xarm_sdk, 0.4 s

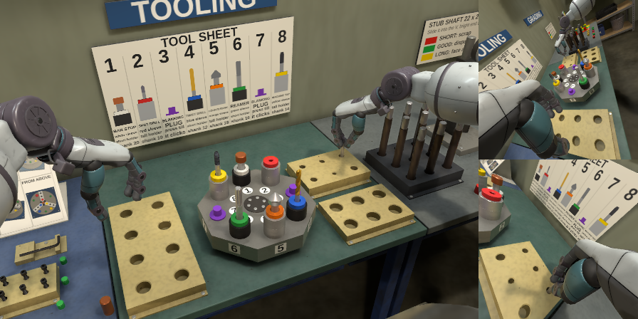R 921 -351 91, 5 2 -100, 87 49 5, 0, tips 21 49 153, 34 67 155, 9 63 154. L 727 332 247, 0 1 -100, -53 85 0, 56, tips 21 -20 153, 34 -96 155, 9 -96 155. Base. Camera 64 318 766, 77 -29 -57, -37 -93 -4
right.set_servo_cartesian([921.0, -350.9, 91.2, 177.1, 0.5, 119.4])
right.set_gripper_position(0)
right.move_thumb(21.5, 48.7, 152.7)
right.move_index(34.0, 67.1, 154.6)
right.move_middle(9.2, 62.7, 154.2)
left.set_servo_cartesian([727.3, 332.3, 247.4, 179.9, 0.4, -148.3])
left.set_gripper_position(400)
left.move_thumb(21.0, -20.0, 153.3)
left.move_index(34.0, -96.5, 154.6)
left.move_middle(8.5, -96.4, 154.9)
base.move(0.0, 0.0, 0.0)

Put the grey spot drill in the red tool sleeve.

right.set_servo_cartesian([920.8, -348.8, 118.8, 177.1, 0.5, 119.5])
right.move_thumb(21.6, 53.1, 151.4)
right.move_index(32.7, 64.8, 153.8)
right.move_middle(9.1, 61.3, 153.6)
left.set_servo_cartesian([727.4, 332.3, 247.5, 179.9, 0.4, -148.3])
left.move_thumb(20.9, -20.3, 153.3)
left.move_index(34.0, -96.3, 154.6)
left.move_middle(8.5, -97.1, 154.9)
base.move(0.1, 0.0, 0.0)
